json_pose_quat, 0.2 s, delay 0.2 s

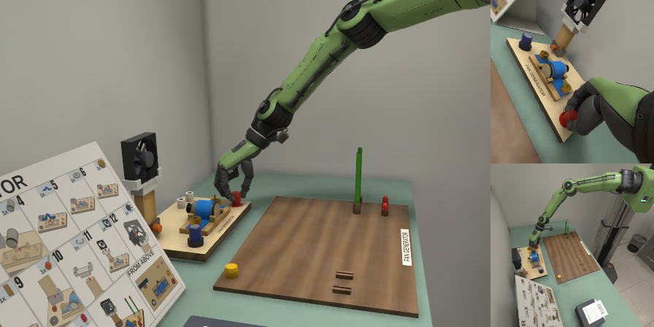R 173 -742 52, -3 -4 -100, 74 -67 1, 16, tips 8 29 124, 25 57 125, 5 63 125, -10 43 56. Base. Camera 1007 -65 428, -76 -59 -27, -60 80 -3
{"arm": {"position": [0.173, -0.742, 0.052], "rotation": [0.013, 0.914, 0.405, -0.020], "gripper": 0.016, "thumb": [0.008, 0.029, 0.124], "index": [0.025, 0.057, 0.125], "middle": [0.005, 0.063, 0.125], "ring": [-0.010, 0.043, 0.056]}, "base": [0.000, 0.000, 0.000]}

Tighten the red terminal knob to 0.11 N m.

{"arm": {"position": [0.174, -0.742, 0.053], "rotation": [0.013, 0.904, 0.427, -0.029], "gripper": 0.037, "thumb": [0.012, 0.019, 0.124], "index": [0.024, 0.072, 0.125], "middle": [0.006, 0.074, 0.125], "ring": [-0.010, 0.041, 0.060]}}
